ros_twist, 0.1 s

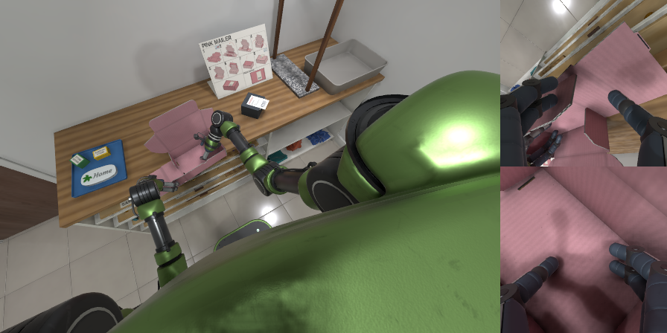R 610 -34 823, 36 43 -83, 84 -54 8, 60, tips 0 -39 146, 12 38 147, -12 38 147. L 509 179 845, 28 -31 -91, 72 69 -1, 59, tips 0 38 146, 12 -38 146, -12 -38 146. Base. Camera 83 -30 1594, 38 -21 -90, -48 -87 0

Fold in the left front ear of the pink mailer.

right_twist: {linear: {x: 0.000, y: 0.000, z: 0.000}, angular: {x: 0.00, y: 0.00, z: 0.00}}
right_gripper: {position: 0.063}
right_thumb: {thumb_x: 0.000, thumb_y: 0.000, thumb_z: 0.000}
right_index: {index_x: 0.000, index_y: 0.000, index_z: 0.000}
right_middle: {middle_x: 0.000, middle_y: 0.000, middle_z: 0.000}
left_twist: {linear: {x: 0.118, y: -0.044, z: -0.008}, angular: {x: -0.08, y: 0.26, z: 0.38}}
left_gripper: {position: 0.059}
left_thumb: {thumb_x: 0.000, thumb_y: 0.000, thumb_z: 0.000}
left_index: {index_x: 0.000, index_y: 0.000, index_z: 0.000}
left_middle: {middle_x: 0.000, middle_y: 0.000, middle_z: 0.000}
cmd_vel: {linear: {x: 0.000, y: 0.000}, angular: {z: 0.00}}
